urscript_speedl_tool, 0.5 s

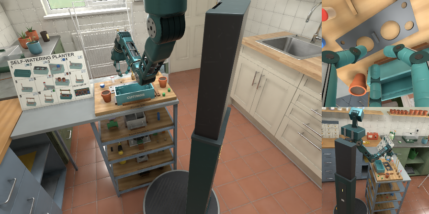R -270 528 1067, 0 100 0, 78 0 -62, 33, tips 0 -25 153, 21 12 152, -21 12 152. Base. Camera 661, -3 61 79, 100 4 0

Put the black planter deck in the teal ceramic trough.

speedl(in_tool([-0.005, -0.007, 0.113, 0.00, 0.00, 0.00]), a=5)
rq_move(197)
set_thumb([0.000, 0.000, 0.000])
set_index([0.000, 0.000, 0.000])
set_middle([0.000, 0.000, 0.000])
set_base([0.000, 0.000, 0.000])
